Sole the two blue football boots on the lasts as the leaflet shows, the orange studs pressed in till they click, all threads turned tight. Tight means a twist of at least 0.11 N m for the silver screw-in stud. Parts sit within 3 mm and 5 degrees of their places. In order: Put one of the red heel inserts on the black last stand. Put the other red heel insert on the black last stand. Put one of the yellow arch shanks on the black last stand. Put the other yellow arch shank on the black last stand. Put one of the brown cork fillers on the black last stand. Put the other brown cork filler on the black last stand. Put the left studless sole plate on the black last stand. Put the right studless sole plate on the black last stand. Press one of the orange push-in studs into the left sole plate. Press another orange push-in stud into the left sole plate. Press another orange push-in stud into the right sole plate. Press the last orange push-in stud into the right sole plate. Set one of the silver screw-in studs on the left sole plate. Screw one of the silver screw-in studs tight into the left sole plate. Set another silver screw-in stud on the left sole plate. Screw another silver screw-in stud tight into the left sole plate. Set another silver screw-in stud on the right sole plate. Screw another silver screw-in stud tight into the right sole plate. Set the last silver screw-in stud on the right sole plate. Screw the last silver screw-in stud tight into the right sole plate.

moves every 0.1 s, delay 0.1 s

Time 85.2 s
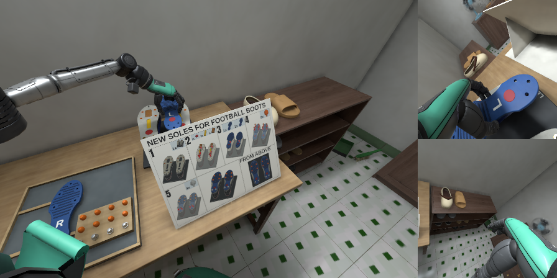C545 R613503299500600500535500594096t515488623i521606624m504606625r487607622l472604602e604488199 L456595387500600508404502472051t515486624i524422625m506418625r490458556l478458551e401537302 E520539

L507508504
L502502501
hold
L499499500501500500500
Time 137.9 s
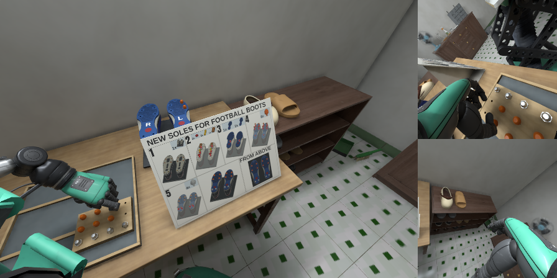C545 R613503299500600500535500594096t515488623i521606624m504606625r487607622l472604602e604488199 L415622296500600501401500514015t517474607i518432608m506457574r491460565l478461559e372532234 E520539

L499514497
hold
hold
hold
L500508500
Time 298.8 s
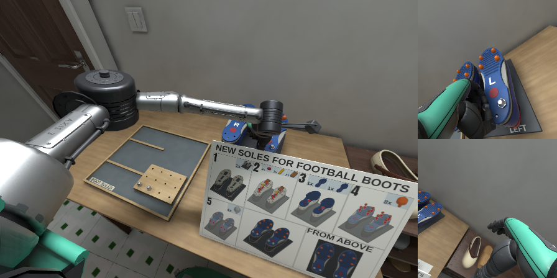C545 R613503299500600500535500594096t515488623i521606624m504606625r487607622l472604602e604488199 L538606344500600500470500405004t518467606i518441608m506456571r490460563l479461556e445541316 E520539

L500500499500547500500m500500497r500500497l500500498e478491498
L500500499500542499500
L500500500500539499500m500500497r500499497l500499498
L500500500500537500500
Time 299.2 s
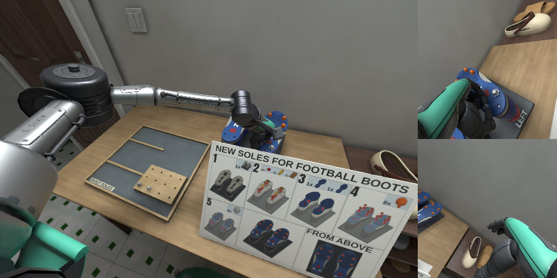C545 R613503299500600500535500594096t515488623i521606624m504606625r487607622l472604602e604488199 L538606344500600501415500448004t518467606i518441608m506456567r490460560l479460554e435539316 E520539

L500500500500536500500m500500497r500499498l500499498
L500500500499531499500
L500500500499521499500
L500500500500511499500t500495498i501506497
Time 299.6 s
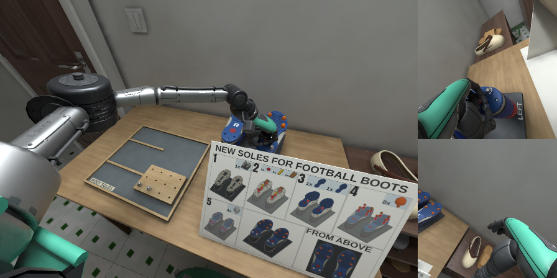C545 R613503299500600500535500594096t515488623i521606624m504606625r487607622l472604602e604489199 L538606344500600501400500497004t518467606i518441609m506456564r490459557l478459552e436543316 E520539

Lt499500500i500501500m500500501l500500501
Lt500501500i500499500r500500501
Lt500502500i500498500
L499500500500492501500t500503501i500498500e498492501
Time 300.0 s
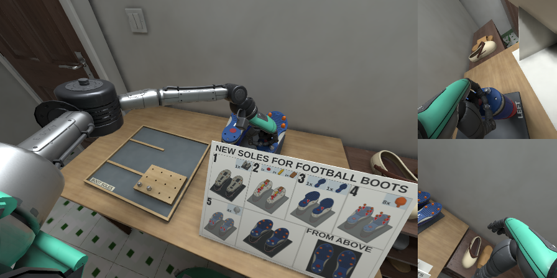C545 R613503299500600500535500594096t515488623i521606624m504606625r487607622l472604602e604489199 L538606344501600501400501506004t518468607i518440609m506456564r490459557l478459552e437545316 E520539

L499500500500478501500t500504501i500497500
L499500500500467500500t499506500i499491500m500500504r500500502l501501502
L499500499500463500500t499503499i498491499m500500506r500500504l501502503e494492500
L500500499499462500500i498492499m500500506r500501503l500501502
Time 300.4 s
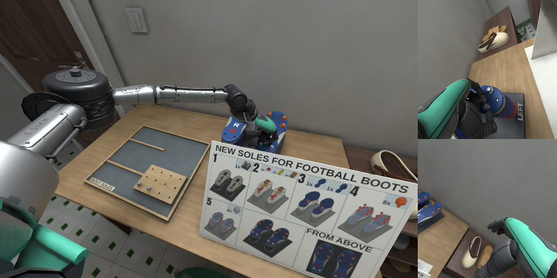C545 R613503299500600500535500594096t515488623i521606624m504606625r487607622l472604602e604488199 L538606344500600501402500478011t518472607i518437608m506457565r490459558l478459553e435540316 E520539

L500500500500460500500i499496499m500500505r500500502l501502503
L500500500500455500500m500500504r500500502l501501503
L500500499500449500500i500502500r500500502
L500499499500446500500i500503501r500500502l500500502
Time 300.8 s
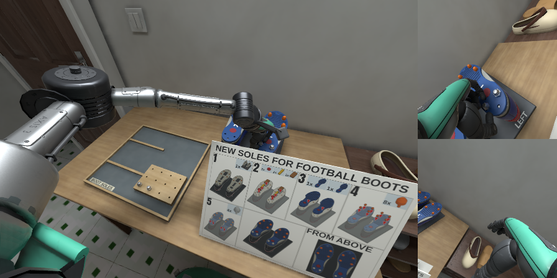C545 R613503299500600500535500594096t515488623i521606624m504606625r487607622l472604602e604488199 L537606344501600500432500427016t517474606i517429607m506457573r490459562l479462556e437540316 E520539

L500499500501444501500i500504501r500500502
L501500499500444501500i500502500r500500502l500500501e549508496
L501500498500445501500l500499501
L500500498500457501500t500496500i501505500
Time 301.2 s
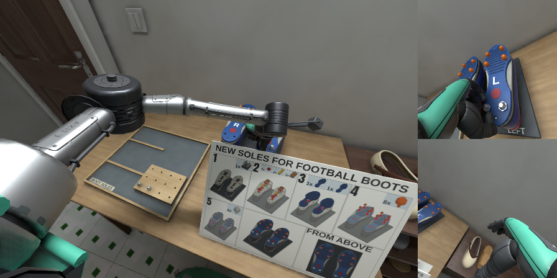C545 R613503299500600500535500594096t515488623i521606624m504606625r487607622l472604602e604488199 L537606344502600500506500400014t517474606i517432608m506457574r490459565l479462558e453544316 E520539

L499500498499475502500
L499500499499489501500t500496500
Li500505500
Lt500498500i500505500
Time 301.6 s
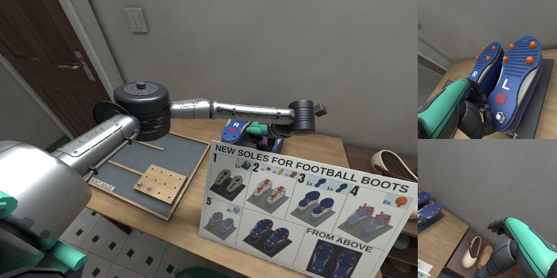C545 R613503299500600500535500594096t515488623i521606624m504606625r487607622l472604602e604488199 L537606343501600500547500412008t517470606i518437608m506457574r490459565l479461559e464547313 E520539

L500499500500501501500t500498500i500505500
L500500500500516500500t500497500i500501500e487493504
L500500500500538500500t501499499i501503498
L500500500500552500500t501495497i501507496m500500497r500500498l500500498
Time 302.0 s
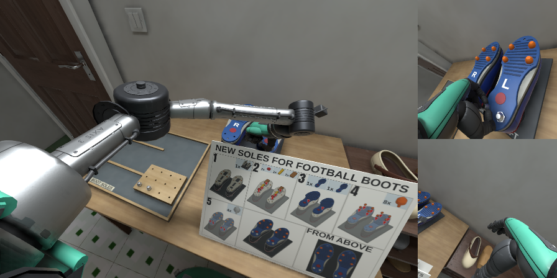C545 R613503299500600500535500594096t515488623i521606624m504606625r487607622l472604602e604488199 L537606344501600500539500408005t517468607i518440609m506457574r490459565l479461559e462546314 E520539

L500500500500555500500t501491495i502511494r500500497e453491506
L500500500500555500500m500500497l501500497
L500499499500555499500t500490495i502512494m500500497r500500497
L500499499500551499500m500500497r500500497l501499498e469493499
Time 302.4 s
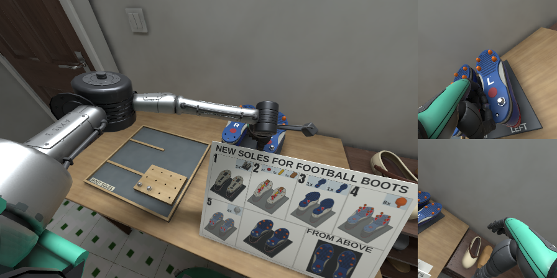C545 R613503299500600500535500594096t515488623i521606624m504606625r487607622l472604602e604489199 L538606344500600500463500407004t518467606i518441608m506457571r490459563l479461557e444542316 E520539

L500500499500546499500t501490495m500500497l500500498e484488500
L500500499499542500500m500500497r500500497l500500498
L500500500499539500500
L500500500500537499500m500500497r500499497l500499498
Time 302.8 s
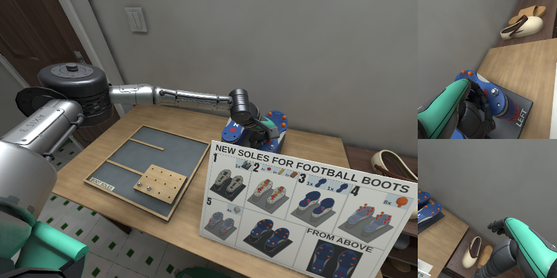C545 R613503299500600500535500594096t515488623i521606624m504606625r487607622l472604602e604488199 L538606344500600500411500453004t518467606i518441608m506457567r490459560l479460554e435538316 E520539

L500500500500535499500
L500499500500526499500
L500499500500516499500t500492496i502509495m500499499l500500499
Lt500497499i501503499m500499500l500501500
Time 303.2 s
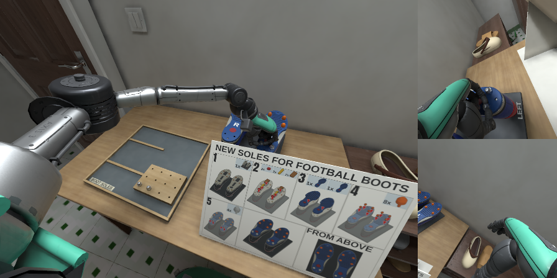C545 R613503299500600500535500594096t515488623i521606624m504606625r487607622l472604602e604488199 L538606344501600501400501500004t518467606i518441608m506457564r490459557l479459552e437544316 E520539

Lt500501500i500499500m500500501r500500501l500500501
Lt500502500
L500500500499498500500t500502500i499498500
L500500500500485501500t500503500i499498500
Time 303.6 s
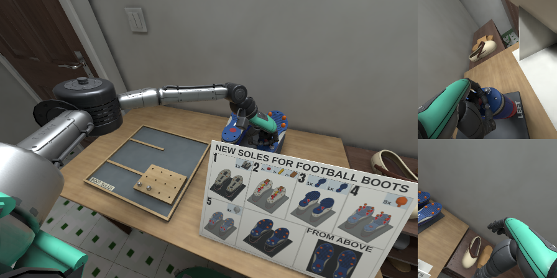C545 R613503299500600500535500594096t515488623i521606624m504606625r487607622l472604602e604488199 L538606344501600501400501506006t518468607i518439609m506456565r491459558l478460553e437545316 E520539

L499500500500471501500t500506501i499493499m500500501r500501501l500501501e492480501
L499500499500465500500t499505500i499491499m500500505r500500503l501501503e492482500
L499500499500463500500t499502499m500500506r500500504l501501504
L500500499500462500500i500497500m500500506r499500504
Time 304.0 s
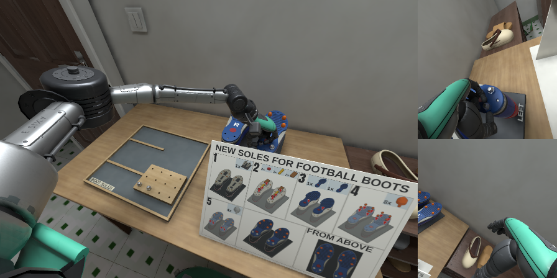C545 R613503299500600500535500594096t515488623i521606624m504606625r487607622l472604602e604488199 L538606344500600500404500472014t518474607i517434608m506456567r491459559l478460554e435539316 E520539

L500500499500460500500i500501500m500500504r499500503l500500503
L500499499500454500500m500500503
L500499500500448500500i500502500r500500502l500500502e529504502
L501499500500445500500
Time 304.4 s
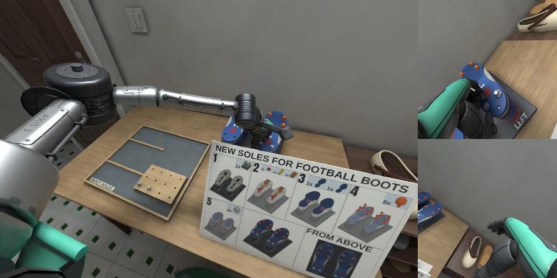C545 R613503299500600500535500594096t515488623i521606624m504606625r487607622l472604602e604488199 L537606344500600500437500422014t517473606i517432607m506457573r490459564l479461558e438539316 E520539

L500500499500444501500e546506498
L500500498500444501500r500501501
L500500498500448501500t500498500i500503500
L500500498500464502500t501496500i501505500
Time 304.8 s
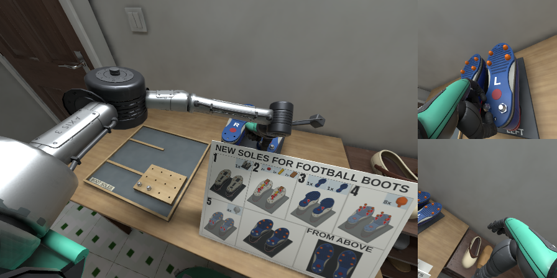C545 R613503299500600500535500594096t515488623i521606624m504606625r487607622l472604602e604488199 L537606344502600500514500401014t517473606i517433607m506457574r490459565l479461559e455541315 E520539

L499500498500481502500e519502495
Lt500497500i500505500
Li500505500
L500500499499500500500t500498500i500505500
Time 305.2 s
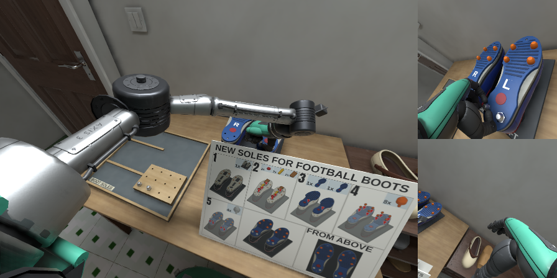C545 R613503299500600500535500594096t515488623i521606624m504606625r487607622l472604602e604488199 L537606343501600501547501412008t518470606i518438608m506457574r490460566l479461559e464543313 E520539

Lt500498500i501505500
L501500500500505500500t500497500i500499500
L500500500500525500500t500499499i500503498
L500501500500545500500t501495497i501507496m500500497r500499498l500500498e461490509
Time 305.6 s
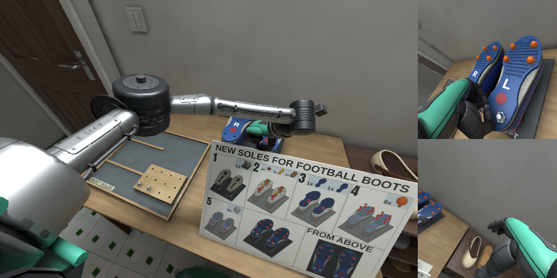C545 R613503299500600500535500594096t515488623i521606624m504606625r487607622l472604602e604488199 L537606343501600500545500411004t517468606i518440608m507457574r490460566l479461559e464543313 E520539

L499500501500553500500t501491496i502512494r500500497l501500497
L500500500500555500500t501491496m500500497e454491504
L500500500500555500500t501490495i502512494m500500497r500500497l501499497
L500500500500554499500m500500497r500500497e464494499
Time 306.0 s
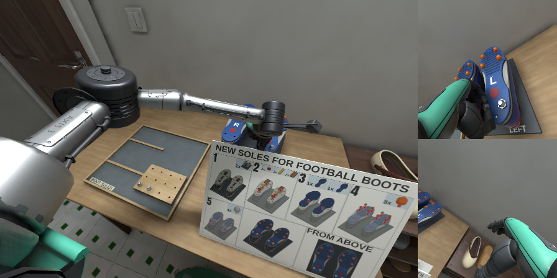C545 R613503299500600500535500594096t515488623i521606624m504606625r487607622l472604602e604488199 L538606344500600500474500403004t518467606i518441608m507456571r490460563l479461557e447540316 E520539

L500500499500549499500m500500497l500500498
L500500499500543500500t501490495m500500497r500500497l500500498e486492499
L500500499499539500500
L500500500499537499500m500500497r500499497l500499498
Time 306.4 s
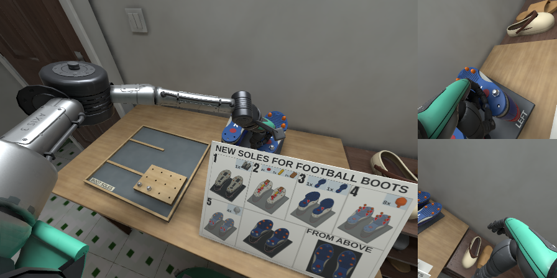C545 R613503299500600500535500594096t515488623i521606624m504606625r487607622l472604602e604488199 L538606344500600501416500445004t517467606i518441608m507456567r490460560l479460554e436537316 E520539

L500500500500537499500
L500500500500533499500
L500500500500523499500m500499498r500499499l500499498
L500500500500513499500t500494497i501508496m500499499l500500499
